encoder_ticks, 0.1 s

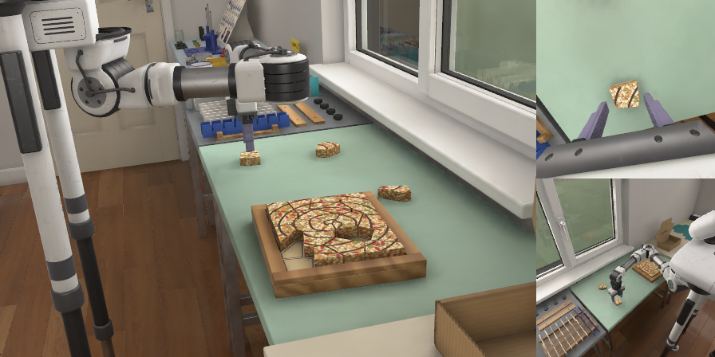R joints 28 91 -91 127 89 -88 -76, 552 225 55, 1 0 -100, -8 -100 0, 61. Torso joints 564. Base. Camera 321 -1262 542, 17 92 -37, 98 -21 -7
2363,3081,1007,3495,3065,1042,1185,61,564,0,0,2048

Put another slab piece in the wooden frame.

2363,3079,991,3493,3056,1055,1182,61,565,0,0,2048
